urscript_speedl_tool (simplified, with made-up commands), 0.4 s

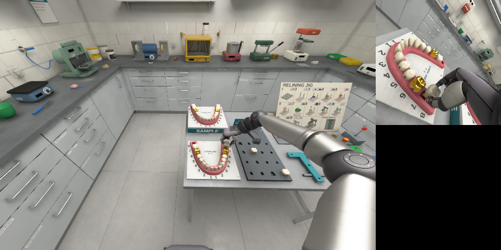R 201 509 419, 0 100 0, -97 0 25, 15, tips 13 20 104, 12 56 105, 5 37 53, -8 35 47. Base. Camera 566, 0 67 74, 100 0 0

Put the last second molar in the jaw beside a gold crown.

speedl(in_tool([0.002, 0.000, 0.000, 0.00, 0.00, 0.00]), a=5)
rq_move(255)
set_thumb([0.000, 0.000, 0.000])
set_index([0.000, 0.000, 0.000])
set_middle([0.000, 0.000, 0.000])
set_ring([0.000, 0.000, 0.000])
set_base([0.000, 0.000, 0.000])
